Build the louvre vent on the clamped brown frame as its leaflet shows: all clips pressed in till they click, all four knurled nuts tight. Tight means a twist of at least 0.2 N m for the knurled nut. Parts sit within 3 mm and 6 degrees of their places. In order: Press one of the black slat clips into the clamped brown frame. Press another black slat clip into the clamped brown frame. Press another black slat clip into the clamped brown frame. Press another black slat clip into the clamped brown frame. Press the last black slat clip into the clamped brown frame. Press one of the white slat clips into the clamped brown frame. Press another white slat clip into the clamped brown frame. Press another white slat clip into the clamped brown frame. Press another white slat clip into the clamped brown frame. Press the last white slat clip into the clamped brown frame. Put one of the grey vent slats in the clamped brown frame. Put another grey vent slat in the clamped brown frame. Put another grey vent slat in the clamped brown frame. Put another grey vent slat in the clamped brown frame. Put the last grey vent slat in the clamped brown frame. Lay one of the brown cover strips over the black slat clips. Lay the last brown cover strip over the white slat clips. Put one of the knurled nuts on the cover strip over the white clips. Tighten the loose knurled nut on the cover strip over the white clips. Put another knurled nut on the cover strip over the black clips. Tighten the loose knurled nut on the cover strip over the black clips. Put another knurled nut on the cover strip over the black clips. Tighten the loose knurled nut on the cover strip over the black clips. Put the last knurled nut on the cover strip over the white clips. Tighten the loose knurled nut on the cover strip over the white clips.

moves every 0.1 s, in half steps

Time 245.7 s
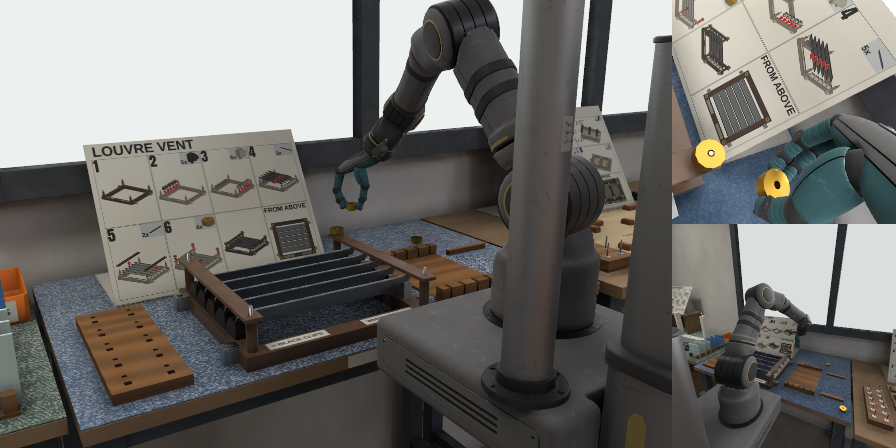C515 R506574555500600501413499549022t513521605i520556605m505555606e544494477

R397496376497454499500t500502499i500500499m500498499
R368500394499456498500
R356500405500458500500
R350500411500460500500t500507499i499498500m500496499
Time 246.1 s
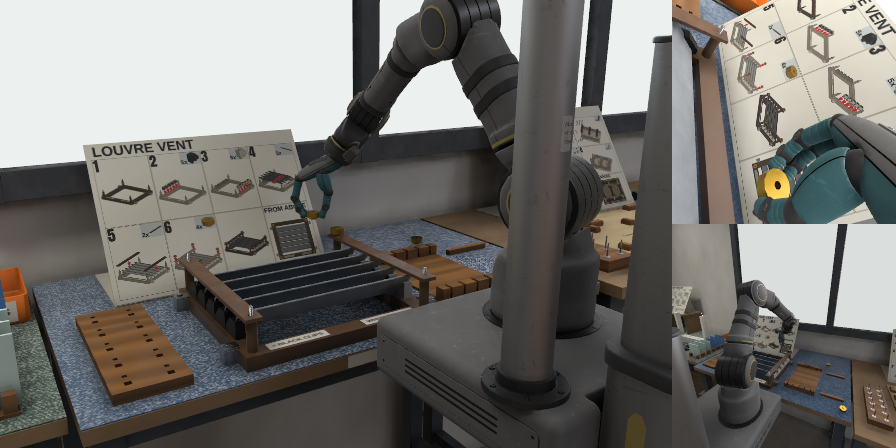C515 R486573537500600501404500526022t513521604i520556605m505555605e542491470

R348500412498460501500t500511497i499496499m500494498e446524488
R348500412498460501500t500508499i500497500m500495499
R350498413498460501500t500508498m500495498
R350498413500460500500
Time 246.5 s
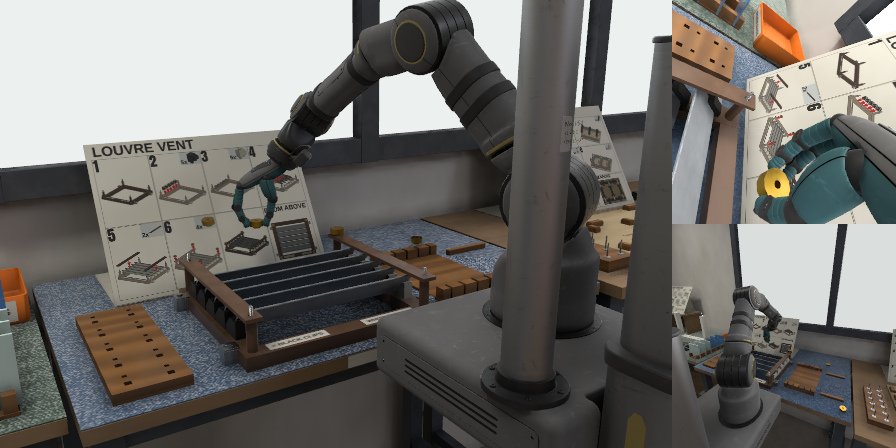C515 R461574523500600500400500504021t513522604i520556605m505555606e533496469

R353500416500462500500i499497499
R365502422501464502500t500507498
R385508433499470503500
R421516455499480503500t500507499m500496499
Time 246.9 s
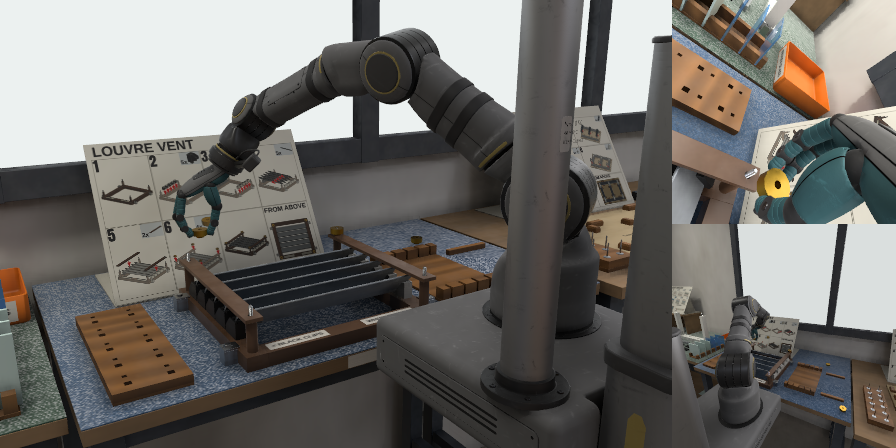C515 R439574510501600500401501484021t513522604i520555605m505555605e523505469

R457524476t500508498m500495498
R484520491t501509498
hold
Rt500508498
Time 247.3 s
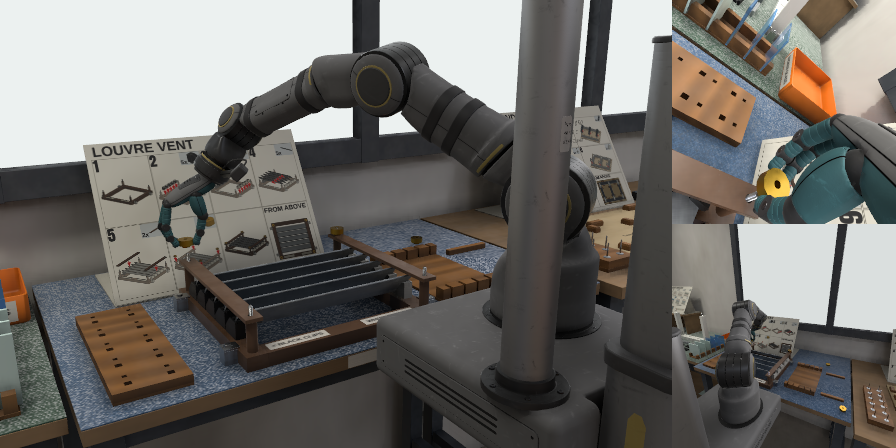C515 R435577508500600500402500481021t513522604i520555605m505555605e520510470

hold
hold
R504506502
R504512502
R504520502502500499500
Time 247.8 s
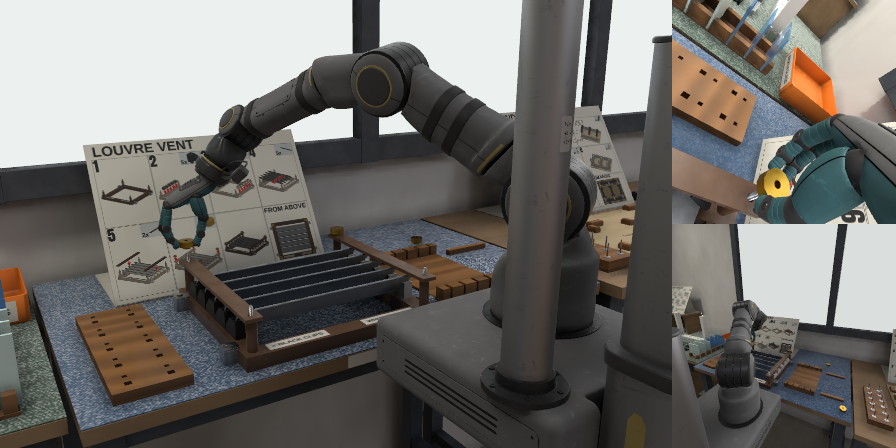C515 R435578508500600500402500481021t513522604i520555605m505555605e520510470

R504522502
R503520501e491508497
R503518501500506500500
R500512500500544500500
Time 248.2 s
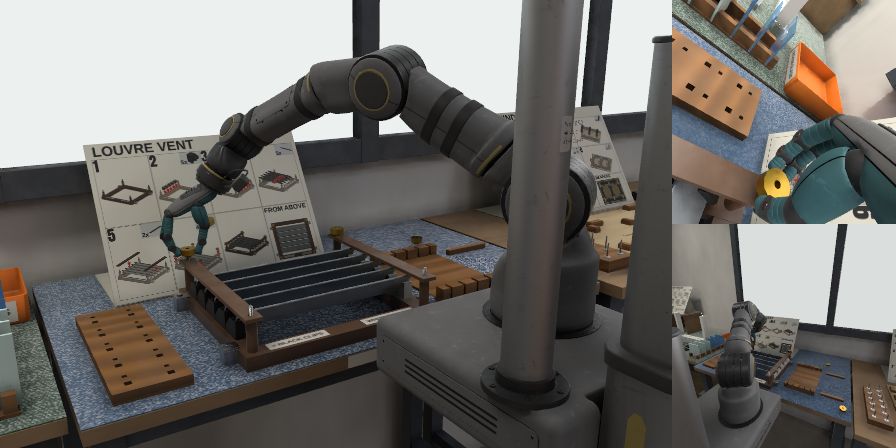C515 R436582508501600501402501482021t513522604i520555605m505555605e519511469

R503508501500580500500
R503500501501576502500
R503500501501548502500
Rt502510498
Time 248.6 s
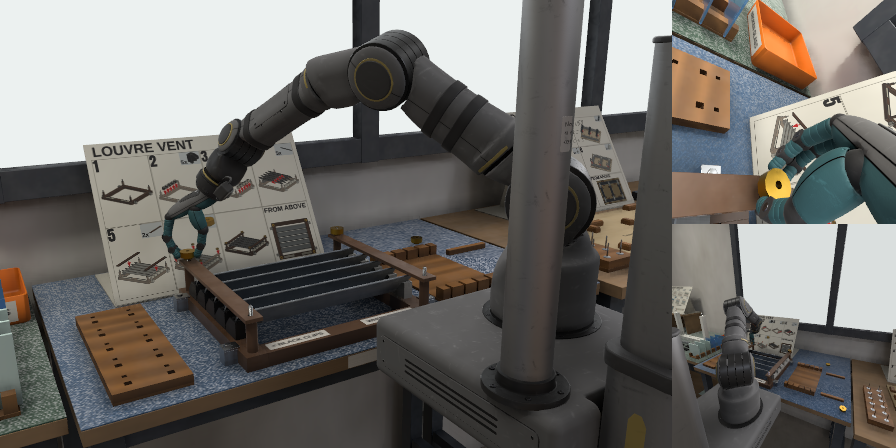C515 R436583508500600500402500518021t512522604i520555605m506555605e519506461

Ri500497499
hold
Rm499494498
Rt501505499i499498500m500497499
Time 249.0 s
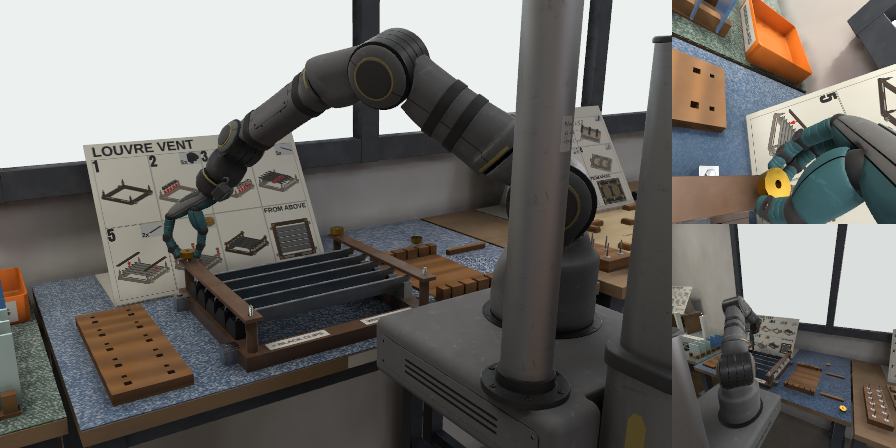C515 R436583508500600501402500521020t513522604i520555605m505555605e519506461

Rt499500500i499500500m501500500
Rt500499500i500501500m500501500
Rt500498500i500502500m500502500
Rt500498500i500502500m500502500
Rt500497500i500503500m500503500
Rt500492500i500509500m500509500
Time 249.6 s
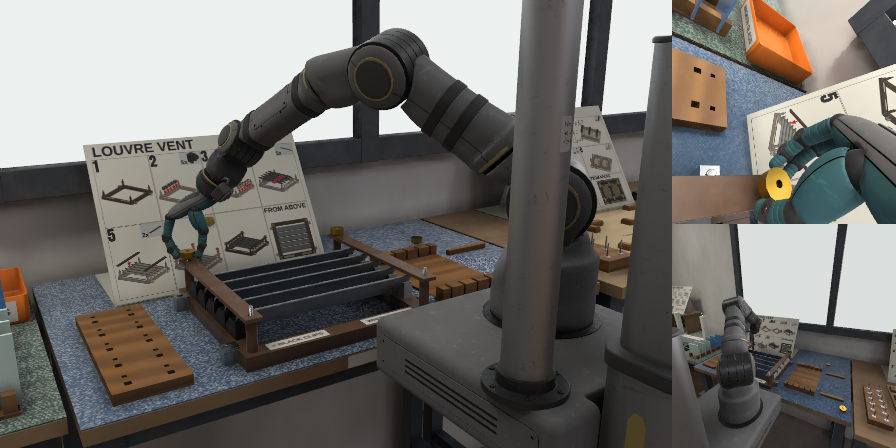C515 R436583508500600501402500521027t512519604i520558605m506559605e519506461

Rt500492500m500509500
Ri500506500
Ri500503500
hold
Rt501499500
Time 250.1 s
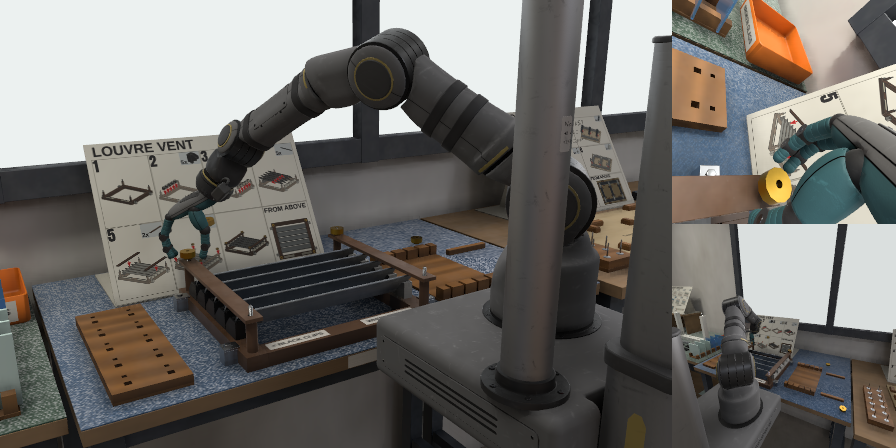C515 R436583508500600501402500521043t512512604i520567605m506568605e519506461

R486498497
R457498490498500501500
R440498490
R445498494
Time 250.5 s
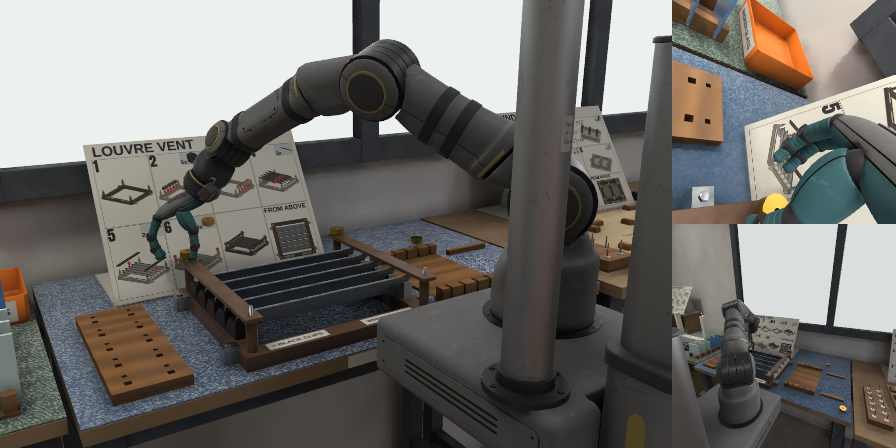C515 R429583507501600500402501521050t514505604i520567605m506568605e516510461

R458498506
R472500523t498508500
R486500536t497509500
R500500543t495508500
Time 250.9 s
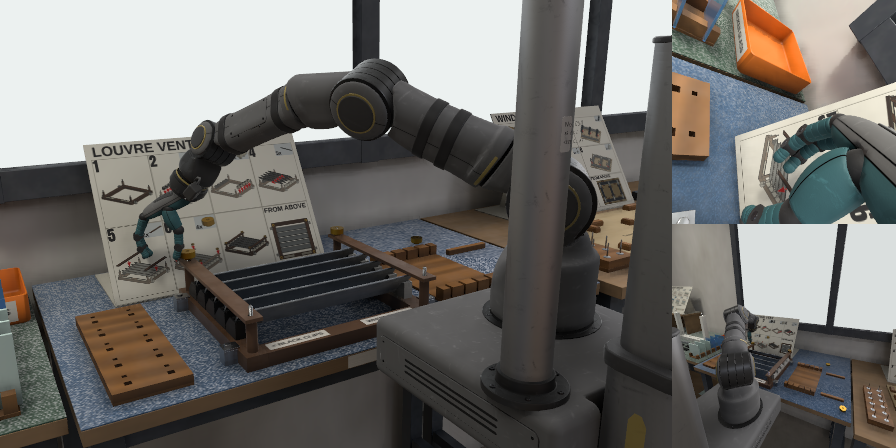C515 R424583509500600500402500521042t518513604i520567605m506568605e513516462

R517500539t493504500
R533500528t492500500
R539500512t493496500
R537500497t495493500
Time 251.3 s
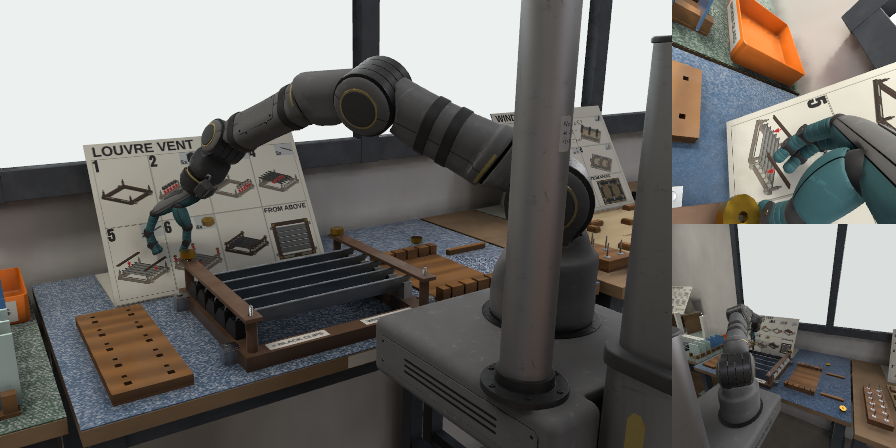C515 R428583513500600500402500521035t509520604i520567605m506568605e514515465

R526500485t499490501
R511500473t502489501
R498500468t504490501
R485500464t507492501
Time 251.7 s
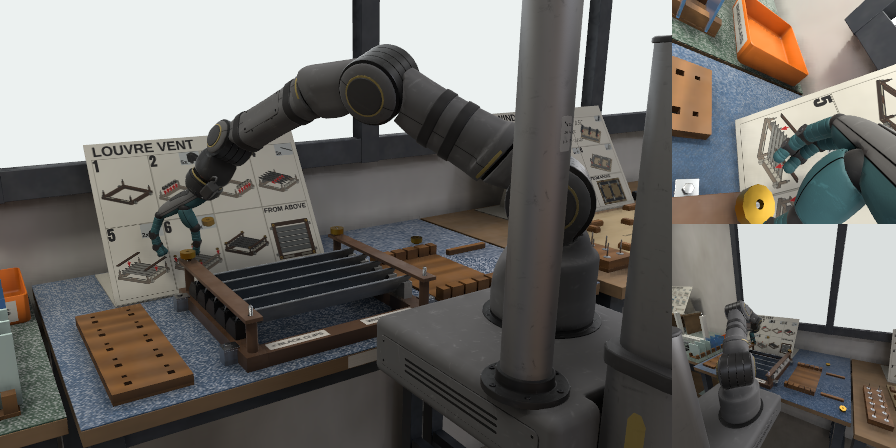C515 R430583510500600500402500521048t502507604i520567605m506568605e516511463

R476500468t511497501
R471500479t514503501
R471498496t514510501
R472498519t508515500
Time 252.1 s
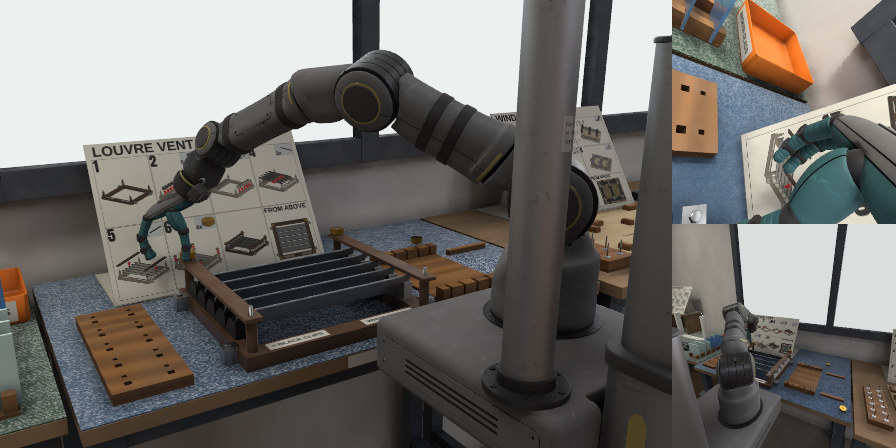C515 R426583507500600500402500520051t517504604i520567605m506568605e514513461

R485500535t503513500
R501500540t499509500
R519500535t497506500e503504512
R534500525t496502500
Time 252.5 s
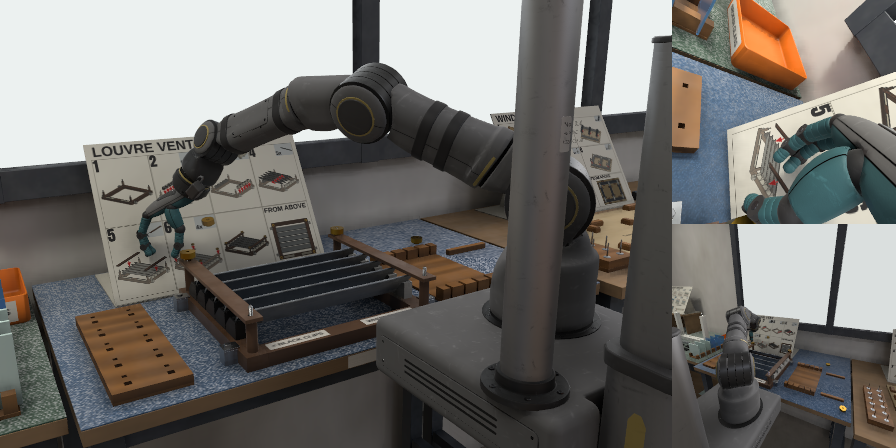C515 R425583512500600500402500521038t521517604i520567605m506568605e513517465

R539500512t494497500
R536500500t492492501
R526502485t492485502
R514504471t494481502
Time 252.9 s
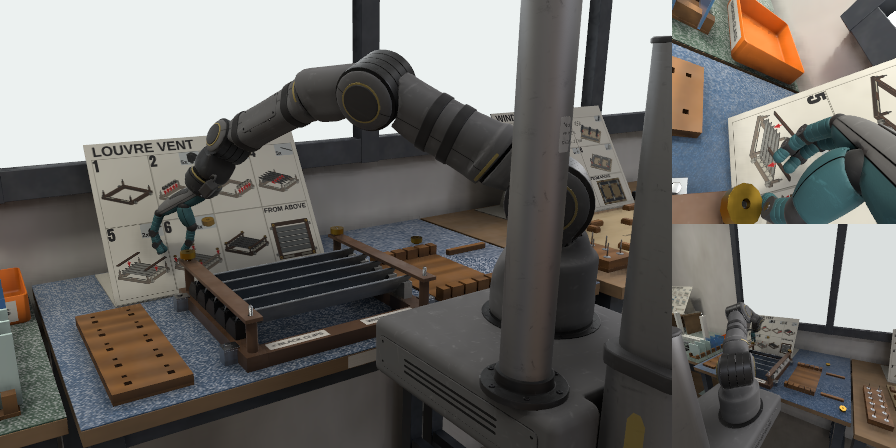C515 R430583513500600500402500521032t509523603i520567605m506568605e515513464

R499504462t499479502
R488502460t504481501
R479500466
R474498476t513497501
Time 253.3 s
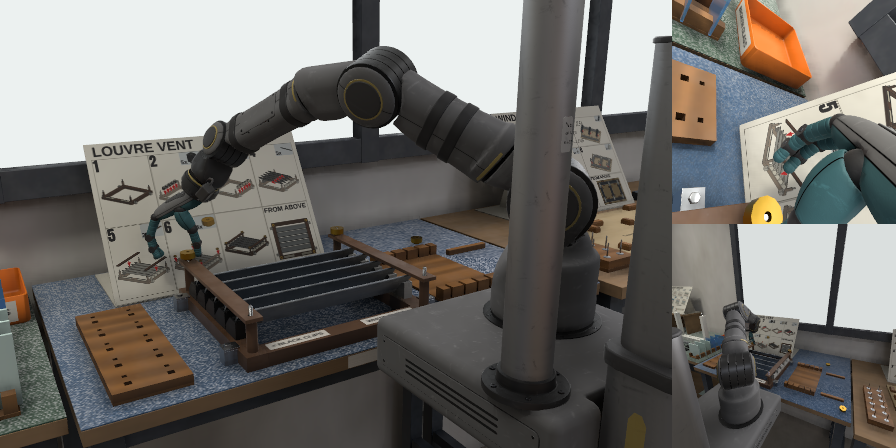C515 R429583508500600500402500520057t502498603i520567605m506568605e515512461

R469498494t516504502
R470500513t514510501
R481500532t507513501
R499500542t501513500
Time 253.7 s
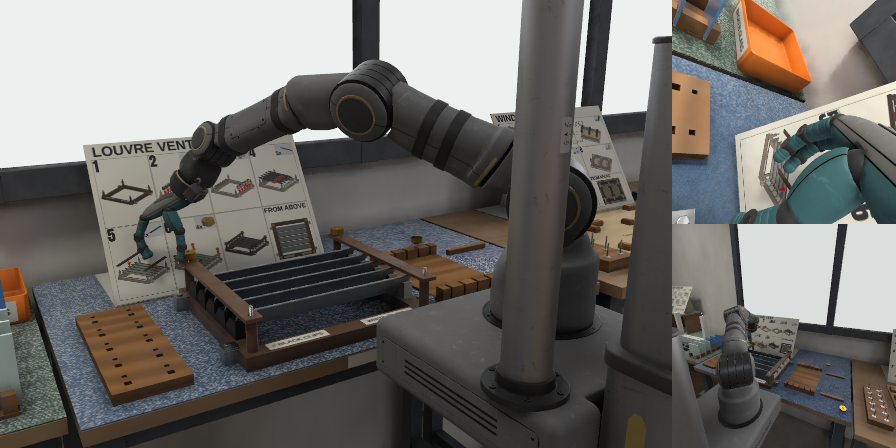C515 R424583509500600500402500521050t523504604i520567605m506568605e513516462

R517498536t499511500
R533500528t495508500
R539502515t492502500
R537502501t490495501
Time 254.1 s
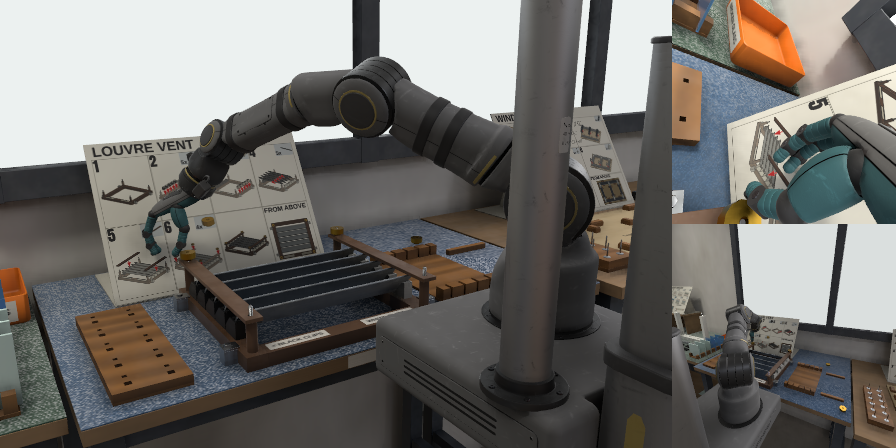C515 R428583513500600500402500521029t524526602i520567605m506568605e514515464

R528502488t489488502
R518504476t488481503
R506506469t487475503
R496506466t489470503
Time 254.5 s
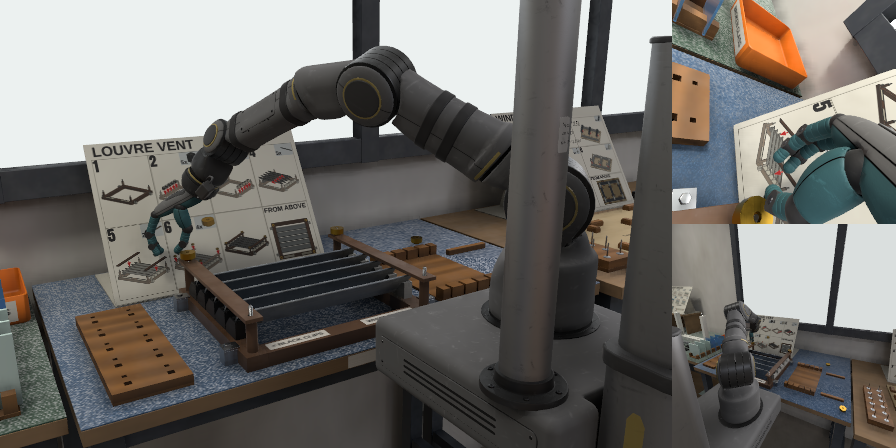C515 R429583510499600500402499521023t510531600i520567605m506568605e515512463

R489506473t493465502
R484506484t497462502
R484508498t500462500
R488510518t503463498
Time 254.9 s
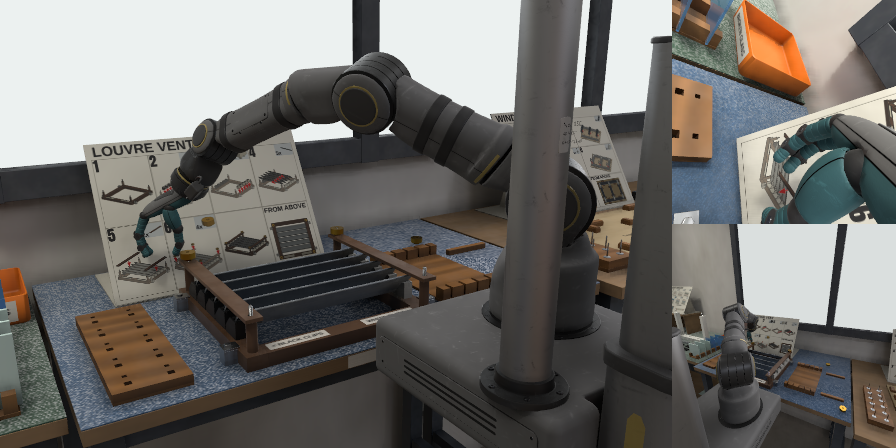C515 R425582507500600500402500520038t504517604i520567605m506568605e514514461

R497510531t506466497
R510512539t507469496
R526512535t505473495
R542512527t502476495
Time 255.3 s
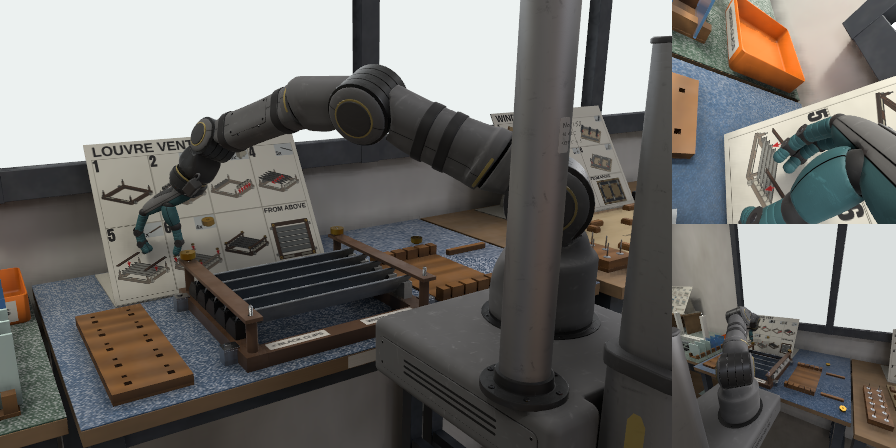C515 R424582512500600500402500521043t519511605i520567605m506568605e513518464

R551512514t497479496
R549514501t494479497e517464489
R540514488t492478497
R526514475t491476498
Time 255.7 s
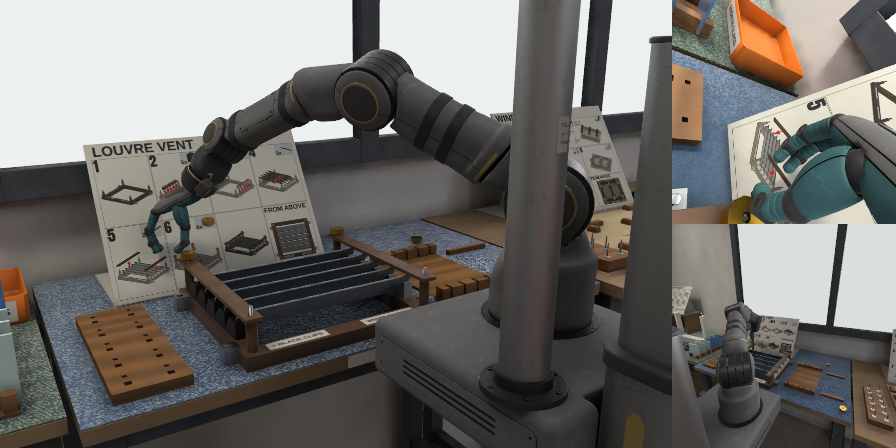C515 R429582512499600500402499522027t519527600i520567605m506568605e515513463

R512512468t491474500
R499510467t493472502
R488510472t495472503
R481510486
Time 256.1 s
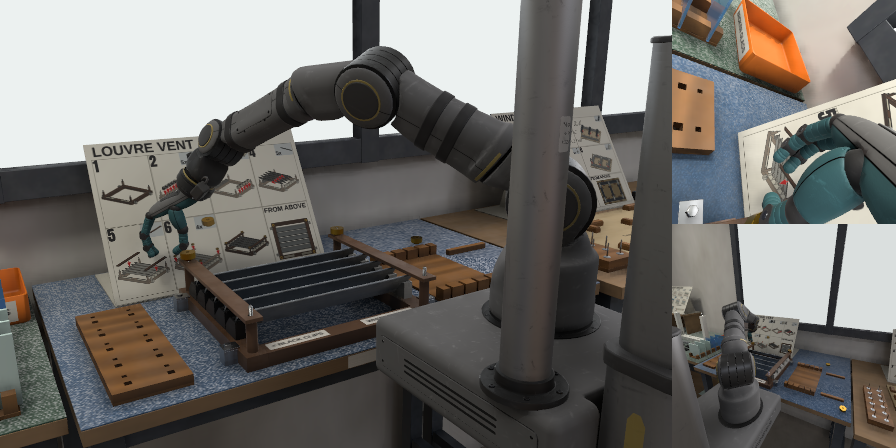C515 R427582507500600500402500521032t511523600i520567605m506568605e514512461

R482510505t501475502
R482508527
R491508540t499487500
R507506546
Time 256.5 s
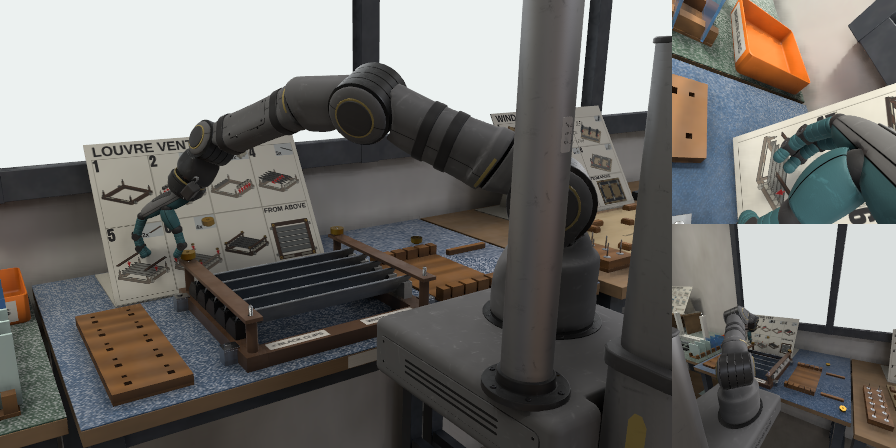C515 R424583509500600500402500521050t519505601i520567605m506568605e512517463

R525506544t492495500
R542506534t491495500
R550508520t488493500
R550510502t483488500
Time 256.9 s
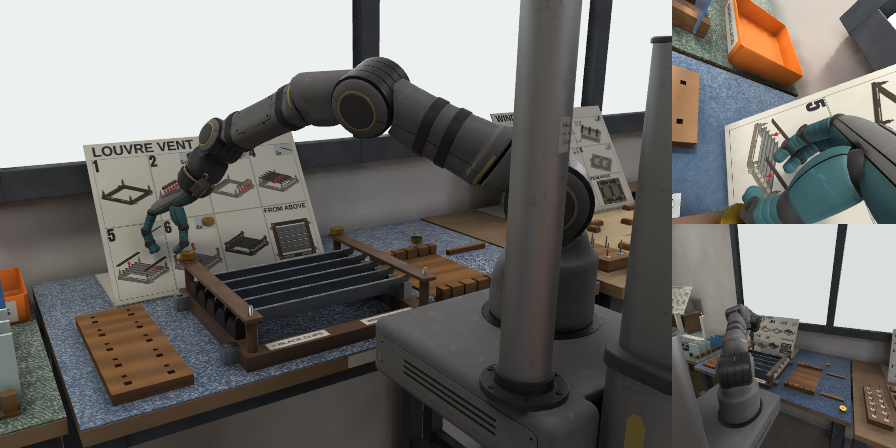C515 R427582513499600500402500522033t524522599i520567605m506568605e514515464

R546510486t484481501
R541510472t484477501
R535508469t489475502
R518504473t497486500
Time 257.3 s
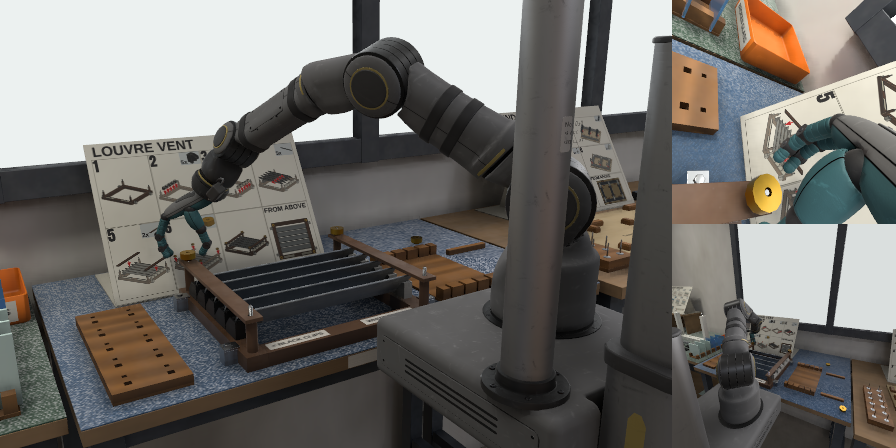C515 R433584510500600500402500521049t505506601i520567605m506568605e517509462

Rt505502503
Rt508508504
hold
Rt504505501
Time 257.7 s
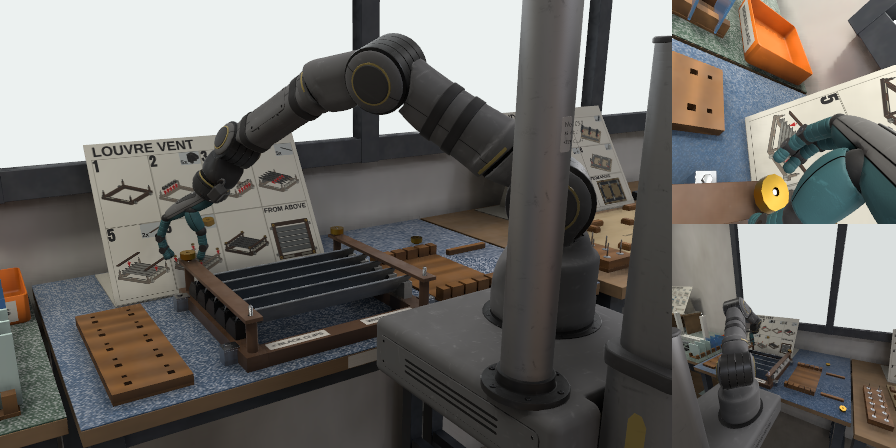C515 R434584509500600500402500521045t511510604i520567605m506568605e518508462

R501498502
R497498499t501500500
R478498496
R459498489
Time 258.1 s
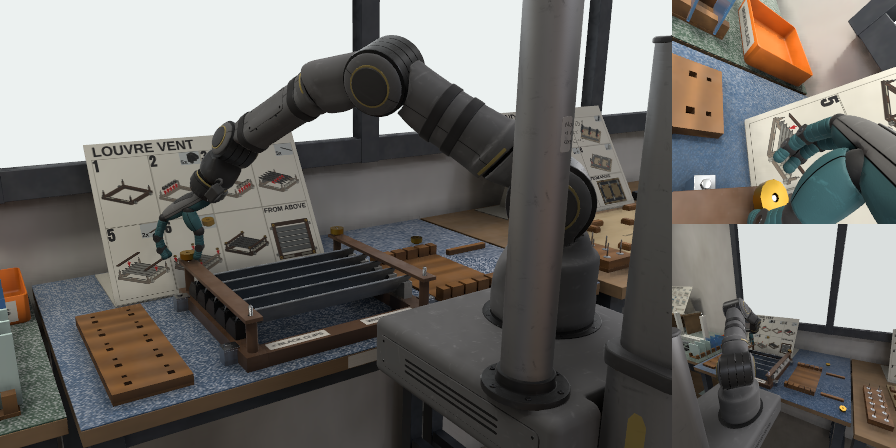C515 R433584508500600500402500521044t512511604i520567605m506568605e517508461

R453498491
R458500495t501505500
R465500512t500511500
R477500530t498512500
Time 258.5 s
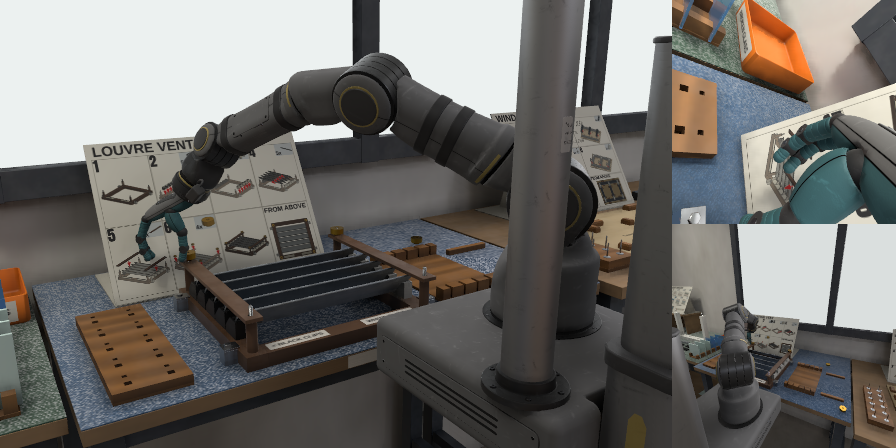C515 R425584507500600500402500521048t517507604i520567605m506568605e513514461

R492500542t496511500
R509500542
R527500533t493503500
R537500519t494499500e512476499
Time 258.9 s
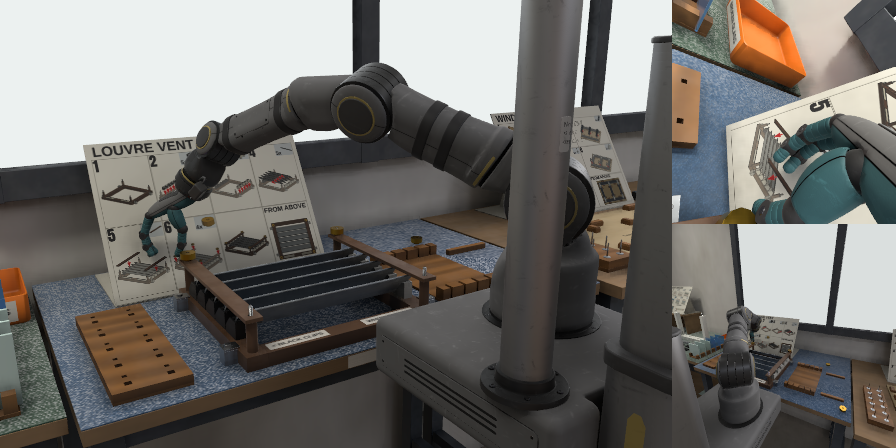C515 R426584513500600500402500521036t512519604i520567605m506568605e513517465

R536500503t496496500
R529500490t499493500
R514498478t501493501
R503500469t502492501
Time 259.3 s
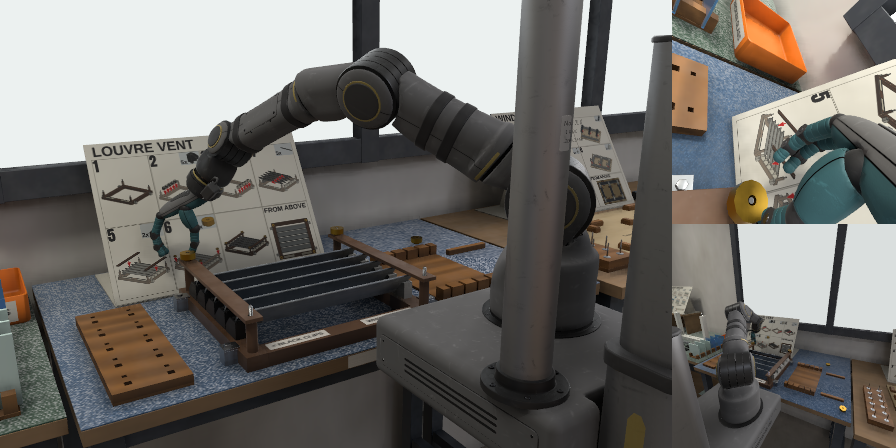C515 R430584512500600500402500521039t506515604i520567605m506568605e515512463

R490500463t505492501
R480500463t509493501
R473498470t513498501
R467498484t516504501
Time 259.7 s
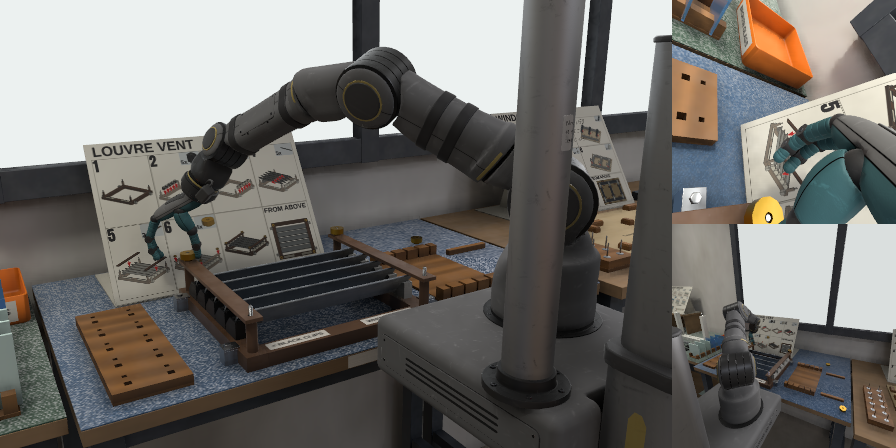C515 R429584508500600500402500520058t505497603i520567605m506568605e514512461

R465498505t517512501
R467500527t510517500
R489500544t502515499
R510498544
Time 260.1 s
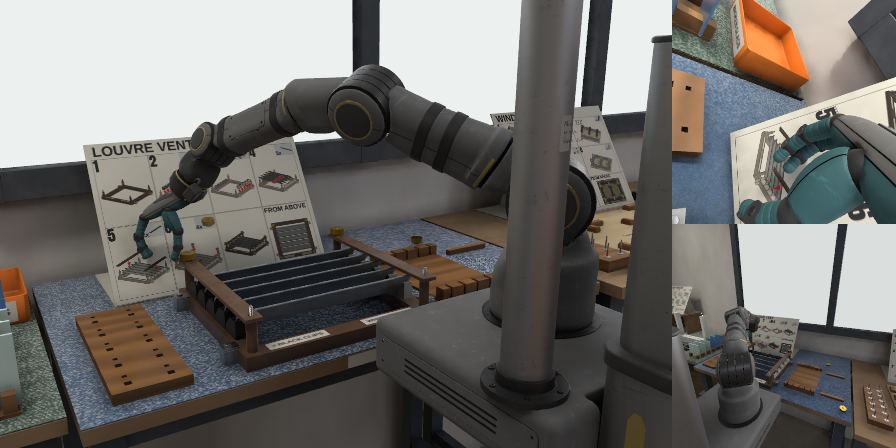C515 R424584511500600500402500521041t522514603i520567605m506568605e512518463

R530498530t495504500
R542500515t496500501
R541500496t494496501
R536502483t493491502
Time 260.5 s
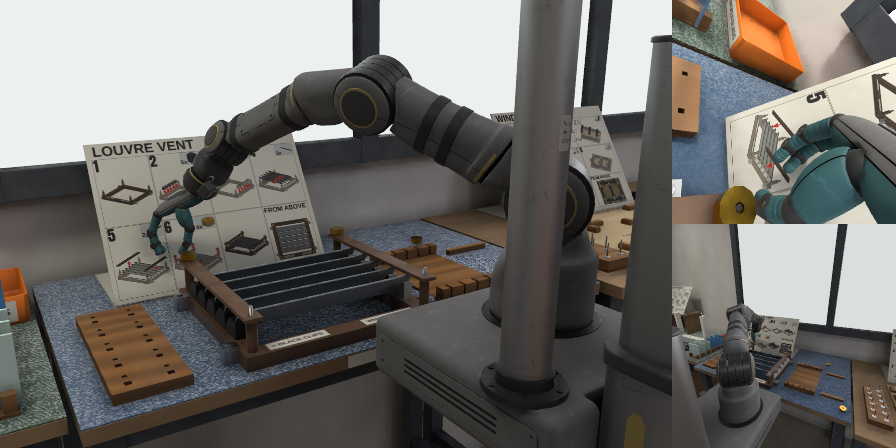C515 R429583514500600500402500521030t514524602i520567605m506568605e514514465

R520502469t495486502
R505502461t499484502
R486502458t503486501
R474500462t507490501
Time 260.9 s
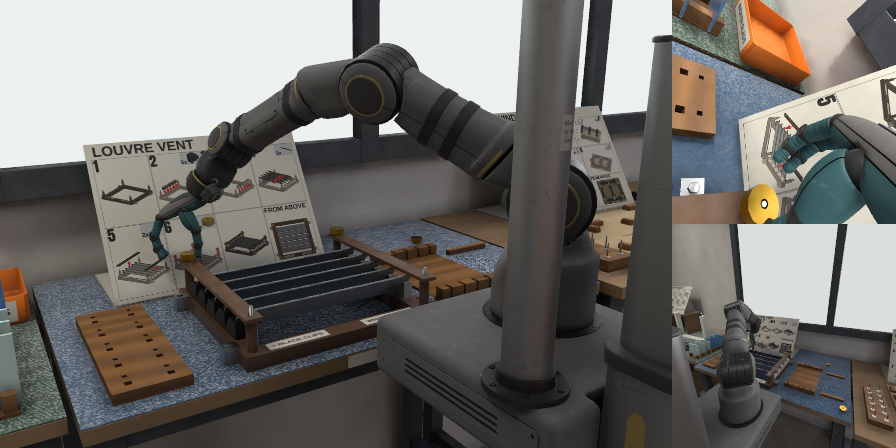C515 R431584510500600500402500521051t504504604i520567605m506568605e516511462

R466498475t510498501
R464498490t511506501
R466498514t509512501
R476500533t503514500
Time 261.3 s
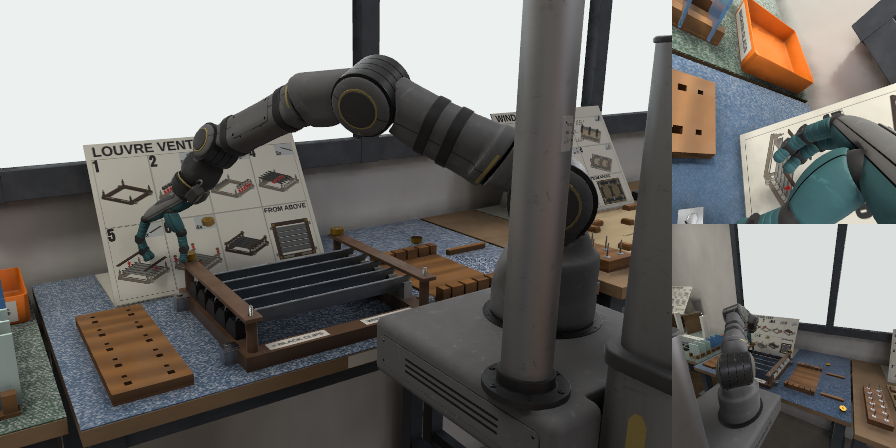C515 R425584508500600500402500521051t519504605i520567605m506568605e513515462

R493500543t499512500
R512500543t497509500
R531500532t495505500
R542500515t493500500
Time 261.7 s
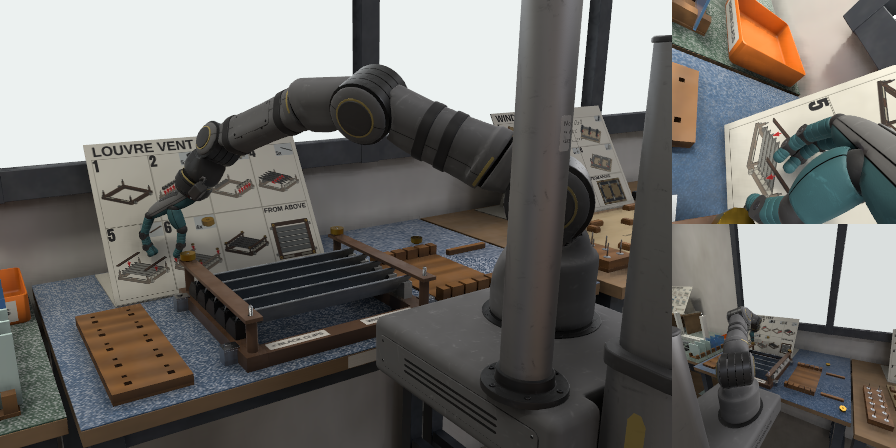C515 R426584514500600500402500521035t518520604i520567605m506568605e513518465

R542500498t492496500
R536500483t493491501e515462480
R532500469t496488501
R529496464t499487501
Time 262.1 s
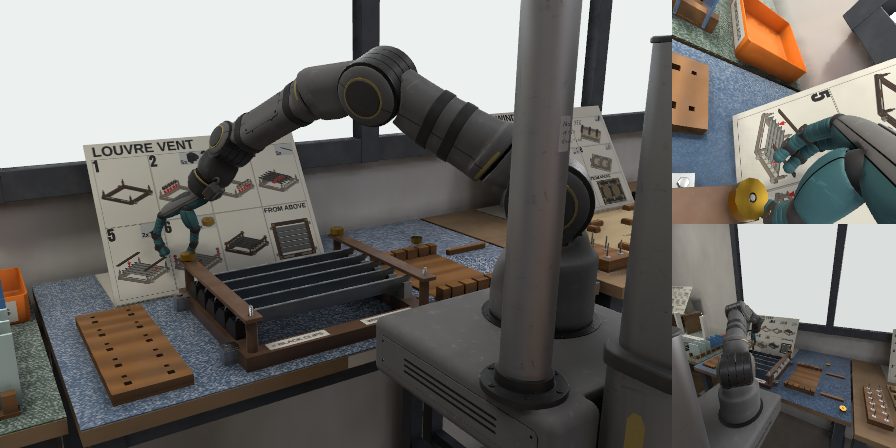C515 R431584512500600500402500521032t506523603i520567605m506568605e516511463

R528484469t503484501
R521472478t507484501
R512472492t506494500
Rt503502501
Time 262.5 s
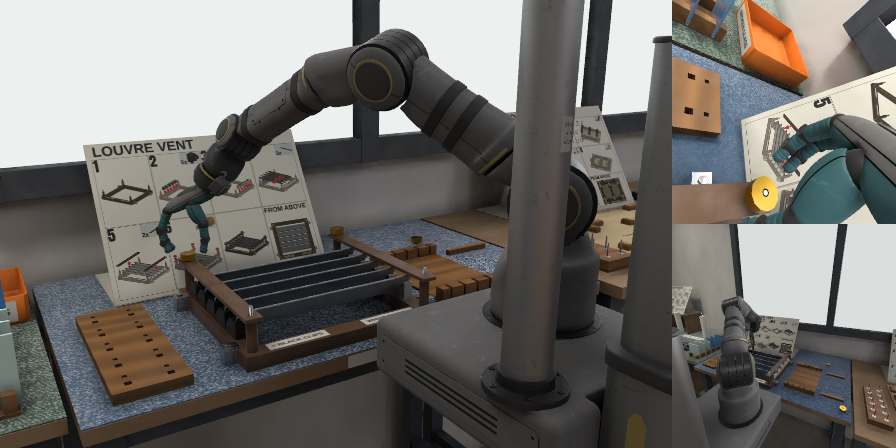C515 R435581509500600500402500521049t511506604i520567605m506568605e518506461

hold
R503498501t500504500
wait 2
Ri500501501m500499500
Rt500495501i498507501m499491496
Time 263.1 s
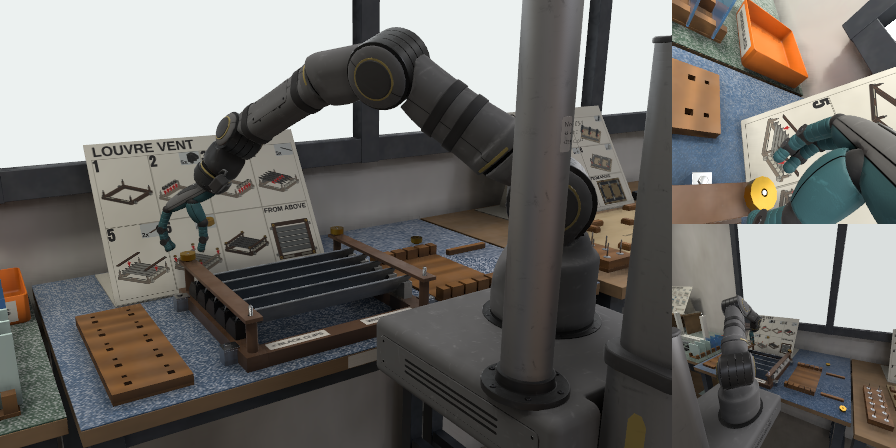C515 R435580509500600500402500521044t513511604i520568605m506568605e519506460

Rt500488501i496514501m498478484
Rt500482500i494518499m499473468
Rt501484498i495514497m501481465
Rt500490498m501491475
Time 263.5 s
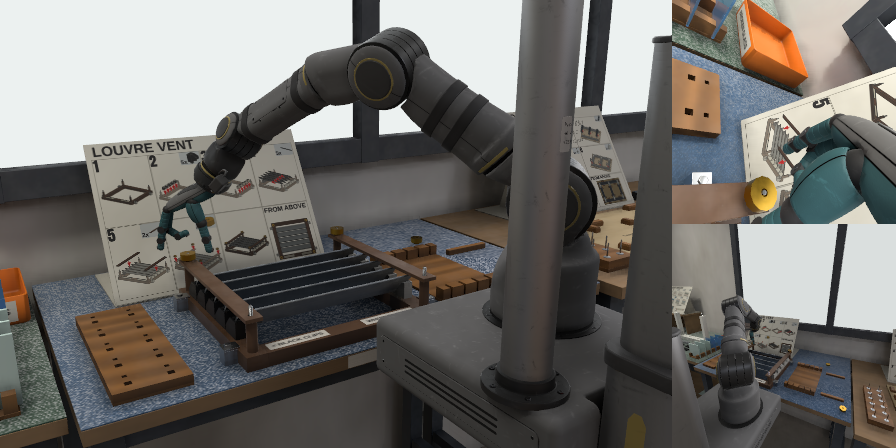C515 R435580509500600500402500521056t513494604i515586605m504539575e519506460

hold
Ri499501500m500499496
Rm500500498
hold
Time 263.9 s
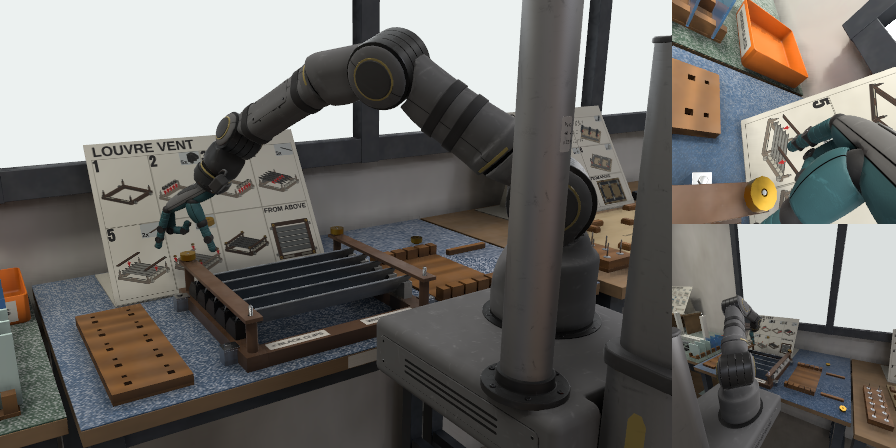C515 R435580509500600500402500521061t513489603i513590604m505537563e519506460

R501500502500492500500t500505501i500489499
R501502502500478500500t500509500i500488497
R504508502500456500500t500512496i500489493
R504512502500434500500t500513489i500490488
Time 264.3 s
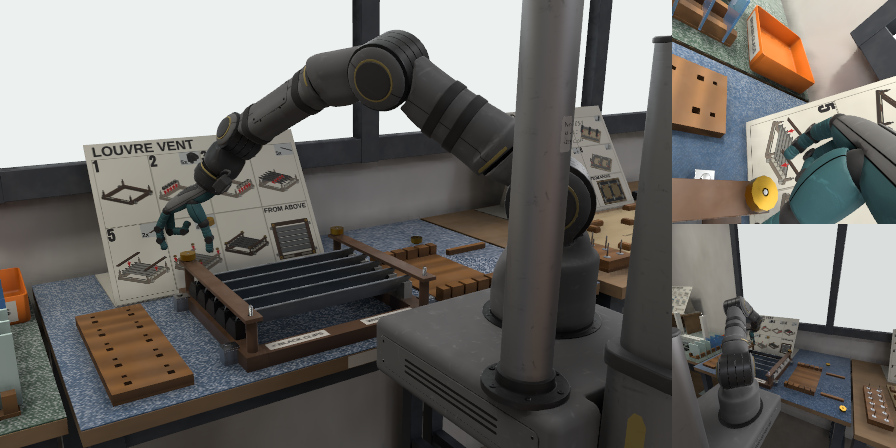C515 R435581509500600500401500510045t513498603i513576601m505537562e519507463

R504514502498422501500t500512487i500490490
R504512502498424501500t500510490i500497494
R504516502498440501500t500504495i500497498
R504524502498464501500t500503499i500498500
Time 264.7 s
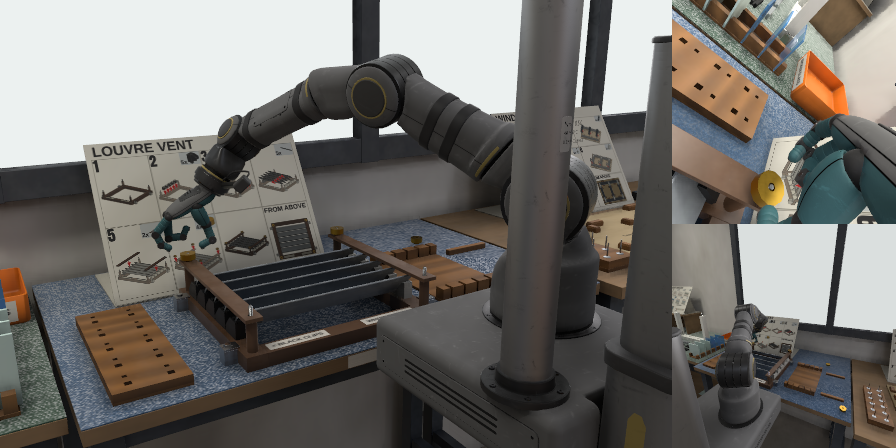C515 R435583509500600500405500470028t513512591i513568591m505537562e518515473

R503526501t500503500i501493499m500500499
Rt500501500i500498500m501500500
Rt501504500i501495501m500500501
Ri501496501m500500501
